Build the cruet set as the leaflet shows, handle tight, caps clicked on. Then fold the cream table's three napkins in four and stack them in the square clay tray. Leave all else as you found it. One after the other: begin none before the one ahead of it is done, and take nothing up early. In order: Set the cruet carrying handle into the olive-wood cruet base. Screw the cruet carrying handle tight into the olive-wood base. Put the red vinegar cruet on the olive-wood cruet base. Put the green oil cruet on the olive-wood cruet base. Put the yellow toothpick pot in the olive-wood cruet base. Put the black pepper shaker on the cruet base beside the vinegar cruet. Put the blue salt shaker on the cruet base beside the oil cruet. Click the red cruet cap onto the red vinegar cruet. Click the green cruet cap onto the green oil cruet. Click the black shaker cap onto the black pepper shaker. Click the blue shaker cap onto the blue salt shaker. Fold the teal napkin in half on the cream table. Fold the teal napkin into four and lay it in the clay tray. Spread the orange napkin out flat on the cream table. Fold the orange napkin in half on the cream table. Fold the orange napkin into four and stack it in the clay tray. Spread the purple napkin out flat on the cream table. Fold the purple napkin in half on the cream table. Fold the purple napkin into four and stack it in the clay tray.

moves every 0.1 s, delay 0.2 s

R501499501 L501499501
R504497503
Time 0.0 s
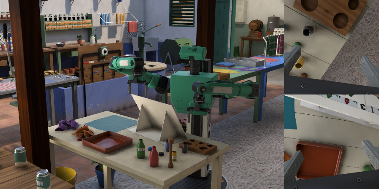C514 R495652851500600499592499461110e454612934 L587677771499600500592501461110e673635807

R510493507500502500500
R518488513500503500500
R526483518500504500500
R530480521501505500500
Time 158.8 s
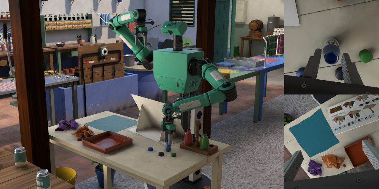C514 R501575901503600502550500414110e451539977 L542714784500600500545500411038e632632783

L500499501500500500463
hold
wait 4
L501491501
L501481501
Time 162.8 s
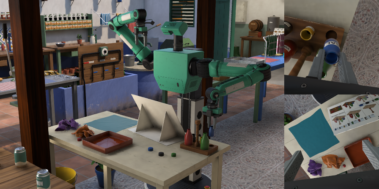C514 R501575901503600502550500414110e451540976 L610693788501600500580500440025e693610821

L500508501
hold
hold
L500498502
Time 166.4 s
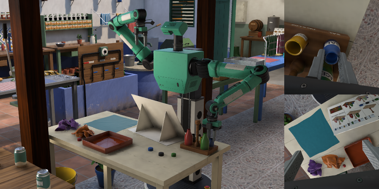C514 R501575901503600502550500414110e451539976 L610711788500600500580500440026e688612814

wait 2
R494505498 L500496501
R488512494500500500495 L500492501
R480520489 L500487501
R475526486500500500492e487512493 L499484501
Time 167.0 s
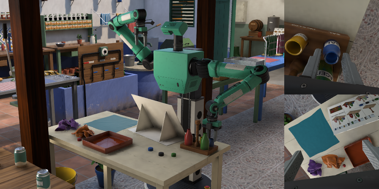C514 R500575900503600502550500414110e451540976 L610711788500600500580500440038e688611814

R472529484e487513493 L499483501
R471530483499499501497e486514491 L500482502
R470531482e485516490 L501482502
R470531482499500500496e485516490 L500481501
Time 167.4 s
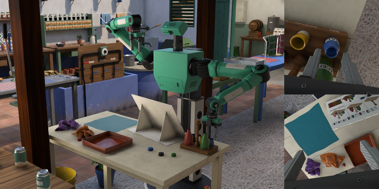C514 R491585894503600502550501414102e446545973 L610705788500600500580500440038e689610816

R470531482e486516489 L500482501
R469531482499500501497e487515489 L500481501
R469531482e488515488 L500482502
R470531482499499501497e489515487 L500482501
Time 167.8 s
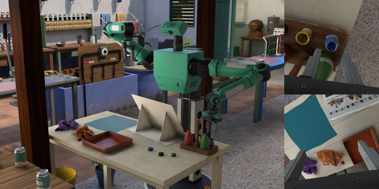C514 R478598885503600502551500414095e440551969 L610698788500600500580500440038e692609819

R470531482e490515487 L500482501
R470531482499500500496 L500482501
R470530482 L500481501
R470530482499500501497 L500481501
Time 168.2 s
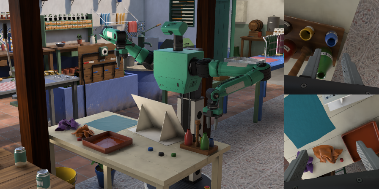C514 R466612877502600501552500414089e435558964 L610691788500600500580500440038e693609821

R470531482e493514483 L500482501
R470531482499500501496e494513483 L501482500
R470530482 L502482497
R470530482499499501497 L503483495
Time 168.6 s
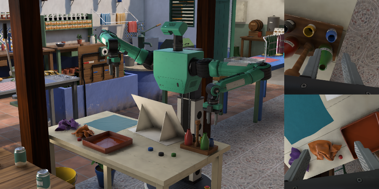C514 R453625868502600501552500414082e431564958 L610683788500600500580500440038e694608823

R470531481 L505486493500502500500
R470531481500500501497 L506488490500503500500
R470531482e496517479 L507491488500504500500
R470530482499500500496e497516479 L508493487500504500503
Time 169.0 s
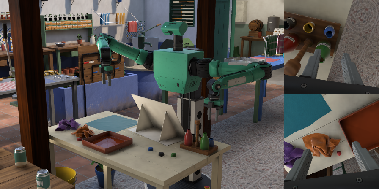C514 R440638860501600501552500415075e428571951 L612677786500600500579500439038e695608825

R470530482 L509495487500504500500
R470530481499499501497 L508496487499504500500
R470531481 L508498486499504500500
R470531481499500501496 L508498486500504500500
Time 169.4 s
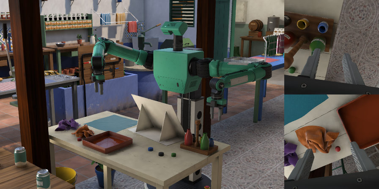C514 R428651851501600501552500415068e427579942 L615674780500600500576500435041e696608826

R470531482 L509498486500504500500
R471531482 L509498486500503500500e497504496
R473533482e505525472 L509498486500503500500
R475535483499499501500e506527472 L508497486499504500503
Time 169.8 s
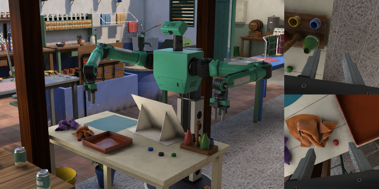C514 R415665843501600501553500415061e427589932 L619673774500600500572500430041e696608826

R478537485e507529473 L509497486499504500500
R480539487e508533472 L509498487500503499500
R482540488e510535473 L508497486500503499500
R485542490499500500492e511536474 L508498486500504500500
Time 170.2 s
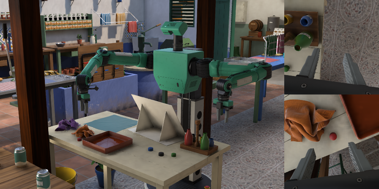C514 R404680835500600501553500415061e429600921 L622673767500600500568500426044e696608825

R490545493 L508498486499504500500
R494545496499500501495 L508497487499503500500
R498542499 L508497488500503500500
R500537500 L507498489500503500500
